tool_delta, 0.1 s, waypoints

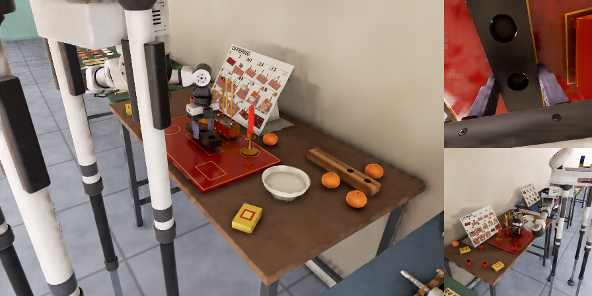R -65 576 1103, -1 100 0, 84 0 55, 50. Base. Camera 631, 0 50 87, 100 -1 0

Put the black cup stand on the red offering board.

R500500507500500500490 B500500500
